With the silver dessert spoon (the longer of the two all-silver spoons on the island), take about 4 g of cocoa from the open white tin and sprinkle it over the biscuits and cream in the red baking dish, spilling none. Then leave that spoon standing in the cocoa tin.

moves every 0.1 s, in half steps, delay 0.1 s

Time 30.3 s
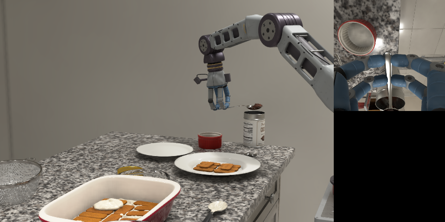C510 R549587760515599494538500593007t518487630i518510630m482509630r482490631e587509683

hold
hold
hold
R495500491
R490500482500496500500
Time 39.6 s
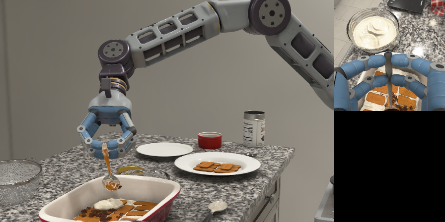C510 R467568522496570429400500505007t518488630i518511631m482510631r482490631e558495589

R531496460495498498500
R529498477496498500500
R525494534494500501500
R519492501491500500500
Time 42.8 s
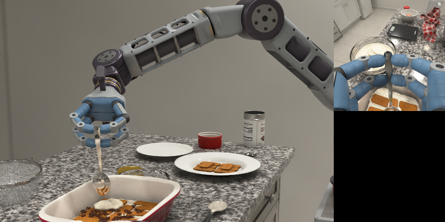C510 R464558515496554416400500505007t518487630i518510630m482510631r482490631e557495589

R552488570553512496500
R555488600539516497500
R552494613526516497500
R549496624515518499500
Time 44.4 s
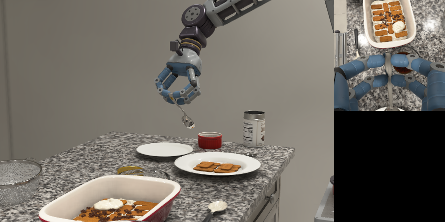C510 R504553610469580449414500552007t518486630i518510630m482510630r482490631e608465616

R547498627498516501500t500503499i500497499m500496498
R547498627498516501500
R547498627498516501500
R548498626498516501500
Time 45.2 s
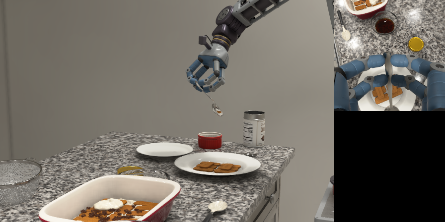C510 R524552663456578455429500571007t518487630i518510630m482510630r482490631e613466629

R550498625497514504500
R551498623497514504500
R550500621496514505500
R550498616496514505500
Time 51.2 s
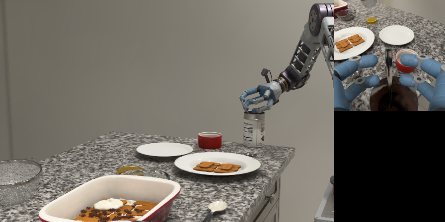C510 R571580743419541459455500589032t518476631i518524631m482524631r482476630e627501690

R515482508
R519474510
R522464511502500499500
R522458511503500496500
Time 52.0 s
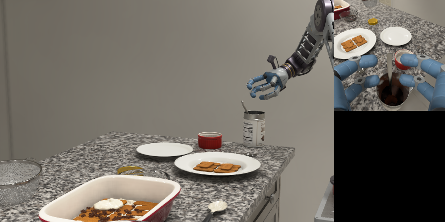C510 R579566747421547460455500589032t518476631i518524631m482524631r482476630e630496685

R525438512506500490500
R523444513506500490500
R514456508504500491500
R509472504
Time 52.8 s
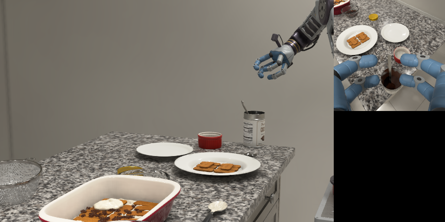C510 R584551750426556463455500589032t518476631i518524631m482524631r482476630e631492681

hold
hold
hold
hold
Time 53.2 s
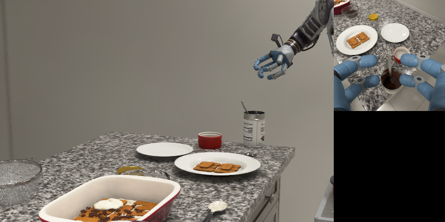C510 R584552750426556462455500589032t518476631i518524631m482524631r482476630e631492681

hold
hold
hold
hold
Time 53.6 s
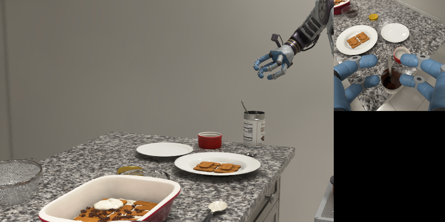C510 R584552750426556462455500589032t518476631i518524631m482524631r482476630e631492681

hold
hold
hold
hold
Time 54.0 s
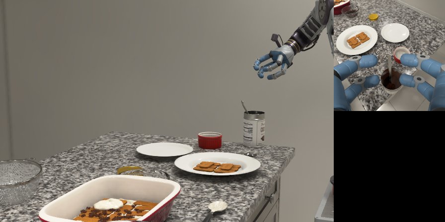C510 R584552750426556462455500589032t518476631i518524631m482524631r482476630e631492681

hold
hold
hold
hold
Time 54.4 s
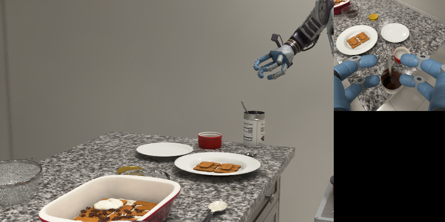C510 R584552750426556462455500589032t518476631i518524631m482524631r482476630e631492681

hold
hold
hold
hold
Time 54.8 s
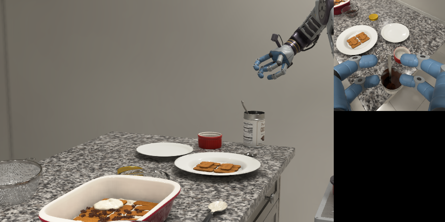C510 R584552750426556462455500589032t518476631i518524631m482524631r482476630e631492681

done
